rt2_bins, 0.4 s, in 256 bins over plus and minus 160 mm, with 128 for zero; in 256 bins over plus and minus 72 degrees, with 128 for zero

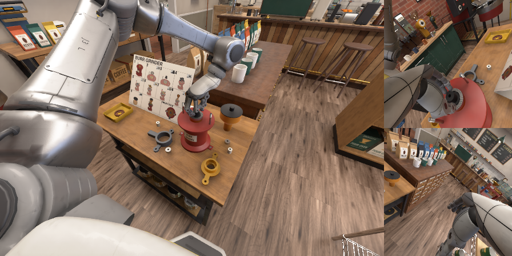R 406 -390 444, 0 0 -100, 100 0 0, 104, tips 9 -10 133, 25 112 135, 7 113 135, -11 113 131. L 543 203 195, 1 1 -100, 83 -55 0, 30, tips 15 -27 134, 26 -74 135, 6 -74 135, -11 -43 71. Base. Head 25 45. Camera 128 31 546, 64 30 -71, 42 -91 0

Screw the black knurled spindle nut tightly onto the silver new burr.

0 128 128 128 128 128 128 0 128 128 128 128 128 128 128 128 128 128 128 128 128 129 128 128 128 217 179 128 128 128 128 128 128 128 128 128 128 128 128 128 128 128 128 128
